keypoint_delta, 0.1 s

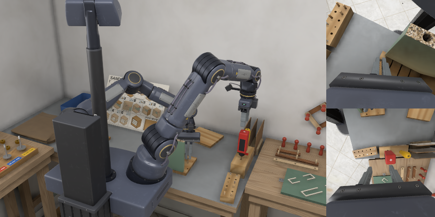R 362 718 1359, 0 100 0, 43 1 90, 50. L 120 939 1408, -3 87 -50, -100 0 6, 6. Base. Camera 1019, 0 43 90, 100 0 0

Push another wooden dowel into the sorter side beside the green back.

R500500500 L499513499506500499494500500 B500500500
